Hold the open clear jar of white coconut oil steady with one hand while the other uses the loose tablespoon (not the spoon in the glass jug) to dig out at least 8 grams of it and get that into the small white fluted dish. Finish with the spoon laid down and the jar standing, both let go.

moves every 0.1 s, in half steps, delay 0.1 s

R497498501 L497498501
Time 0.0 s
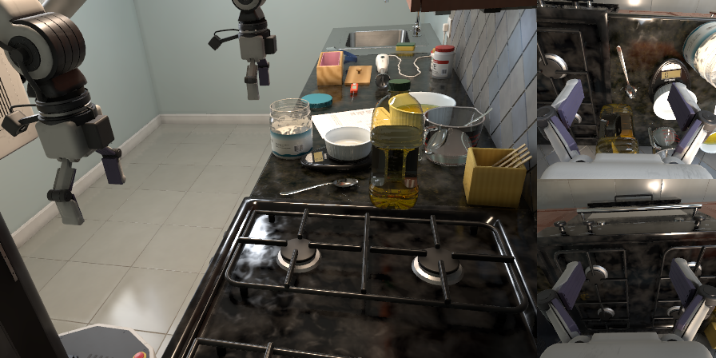C528 R433573379500600500523500597096e371471394 L490574493500600500523500597096e417491510

L500502512498500499500
L507506532496500495460
L516512556495500492460
L521516578493502489460
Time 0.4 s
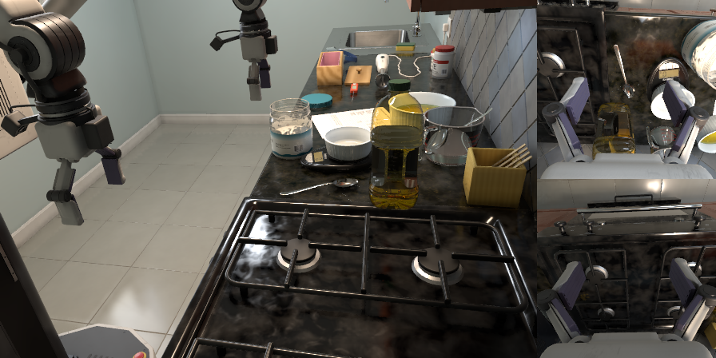C528 R433573379500600500523500597096e371471394 L491575497502600498523501597075e418491513

L527522592494502487471
L528522598495500485500
L528522598495500485500
L529522596495500485500
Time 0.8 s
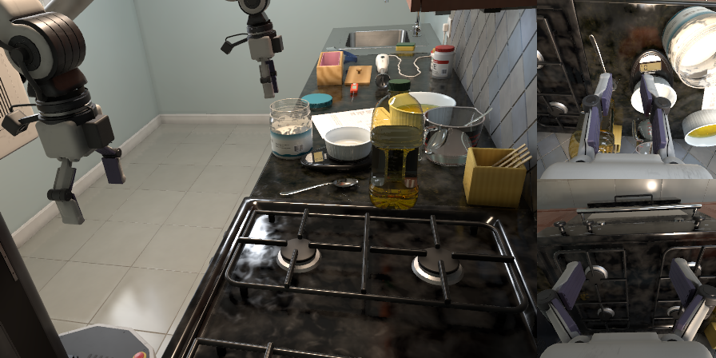C528 R433573379500600500523500597096e371471394 L497579516511599493524504597034e419492527

L529522596497500485500
L531522597499500483500
L531522597500498484500
L529522596501498487500
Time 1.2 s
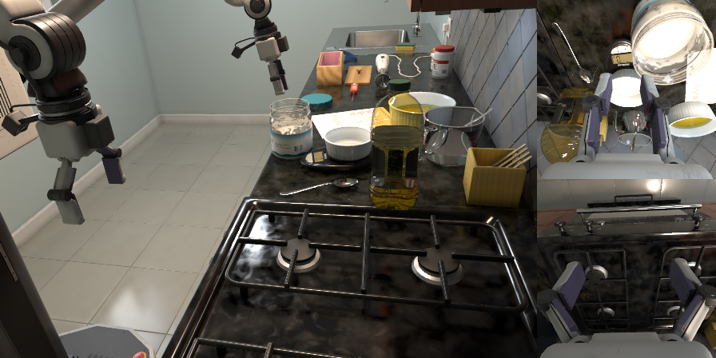C528 R433573379500600500523500597096e371471394 L504584536521597490525505597034e421496543

L527522595501498487500
L528520593502498485500
L522518580504498486500
L517512561504498489500
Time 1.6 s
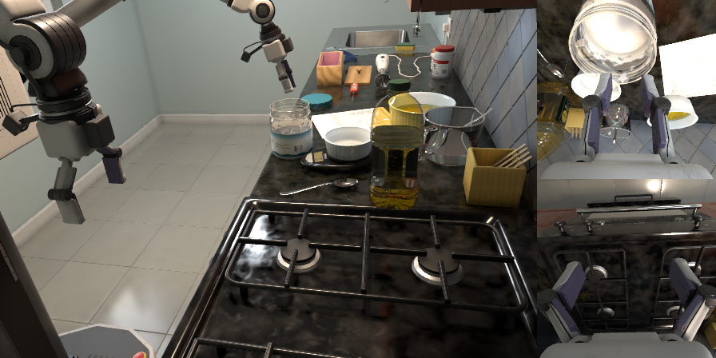C528 R433573379500600500523500597096e371471394 L510590556530595490524503597034e422503555

L510506538
hold
hold
hold
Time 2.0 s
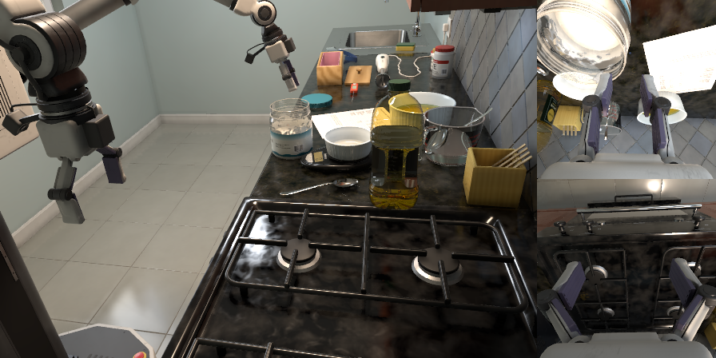C528 R433573379500600500523500597096e371471394 L513591563533594491524501597034e422507560

hold
hold
hold
L495496497
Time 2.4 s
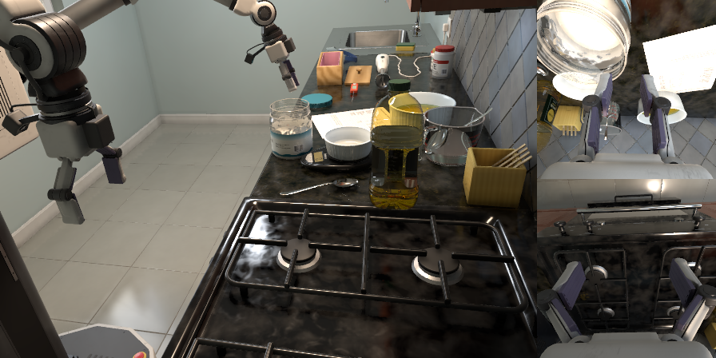C528 R433573379500600500523500597096e371471394 L513591563533594492523500597034e422507560

hold
L495494497
hold
hold
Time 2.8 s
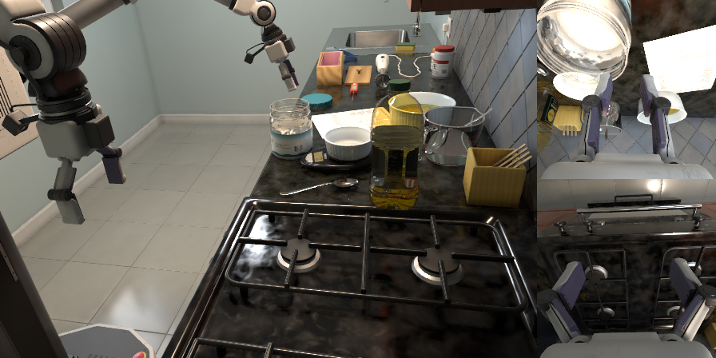C528 R433573379500600500523500597096e371471394 L512591563533594492523500597034e422507560

L496498500
L496500500
L495508497
L495520497500498500497
L495536497501498498497
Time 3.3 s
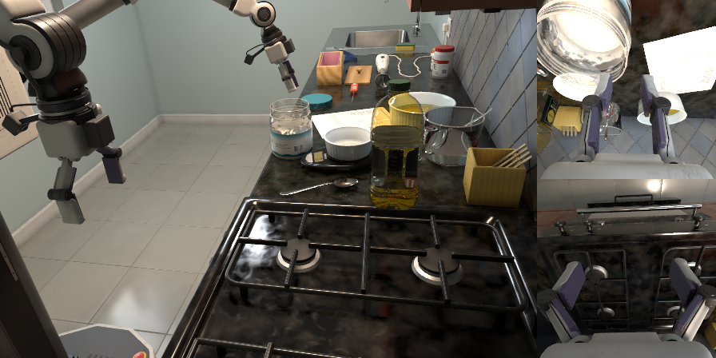C528 R433573379500600500523500597096e371471394 L512592563533594492523500597034e422507560

L495544497501500498497
L495544497
L495538497
L495526497
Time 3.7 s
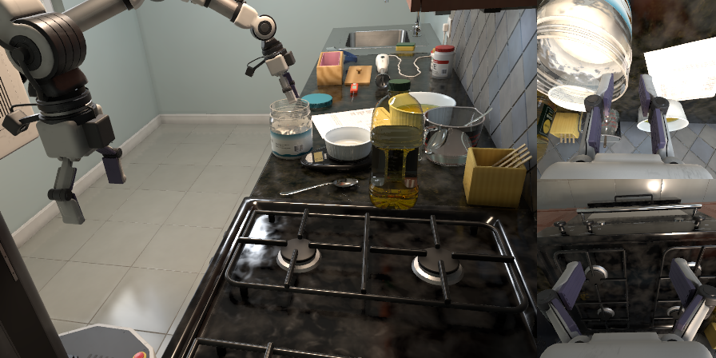C528 R433573379500600500523500597096e371471394 L512602562533594492523500597031e424511559

L497512498
L497502498
hold
hold
L496498500500500500469
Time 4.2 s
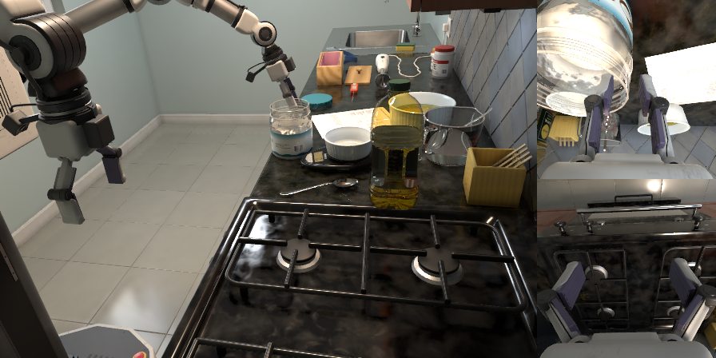C528 R433573379500600500523500597096e371471394 L512605562534594492523500597031e425513559

hold
hold
L497496498
hold
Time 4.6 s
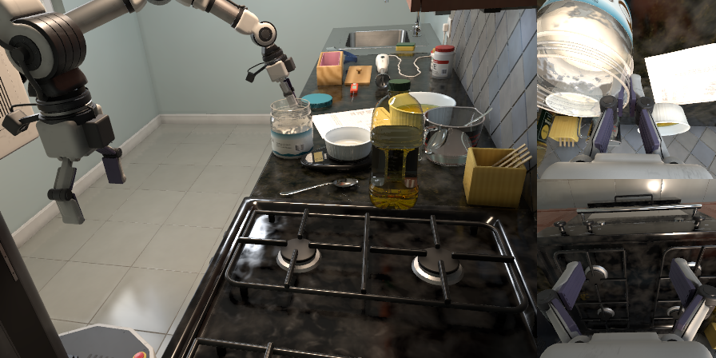C528 R433573379500600500523500597096e371471394 L512605562534594492523500597005e425514559

hold
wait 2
L497492498
L497484498
L497474498
